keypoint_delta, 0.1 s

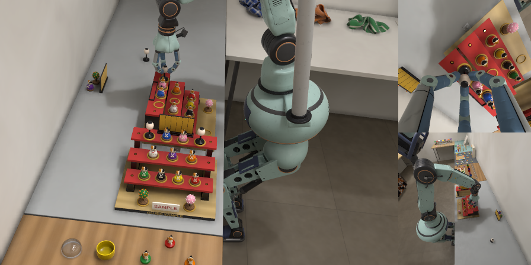R -23 896 1439, 2 100 2, 30 1 -95, 17, tips 0 -17 146, 15 8 146, -14 8 145. Base. Camera 1808, 7 63 77, 99 -11 0

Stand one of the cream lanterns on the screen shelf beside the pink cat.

R501502500504500486495500515t500506498i493495496m505497497 B500500500
